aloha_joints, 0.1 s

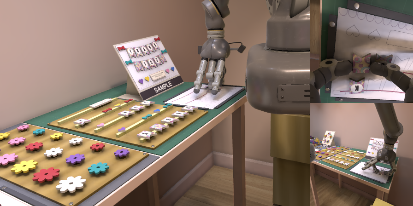R joints 70 40 6 107 -13 44 -155, 284 -453 3, 2 10 -100, 18 98 10, 30, tips 0 -28 158, 30 121 160, 0 25 160, -30 124 157. Torso joints 715. Camera 151 700 321, 29 -91 -30, -96 -28 -9
[1.225, 0.696, 0.104, 1.866, -0.219, 0.769, -2.711, 0.20, 0.000, -0.028, 0.158, 0.030, 0.121, 0.160, 0.000, 0.025, 0.160, -0.030, 0.124, 0.157, 0.715]

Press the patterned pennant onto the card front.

[1.225, 0.683, 0.105, 1.869, -0.222, 0.781, -2.713, 0.19, 0.000, -0.028, 0.158, 0.030, 0.125, 0.156, 0.000, 0.025, 0.160, -0.030, 0.124, 0.157, 0.715]
